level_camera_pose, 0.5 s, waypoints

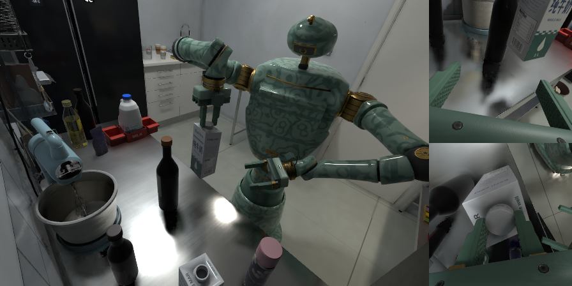R 14 310 582, -2 100 -1, 86 2 51, 35. L 184 482 526, -97 26 -3, -3 -1 100, 96. Base. Camera 655, 6 56 83, 99 -11 0
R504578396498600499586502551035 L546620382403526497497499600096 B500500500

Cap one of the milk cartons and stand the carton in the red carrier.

R504577396498600499586502551025 B504480484
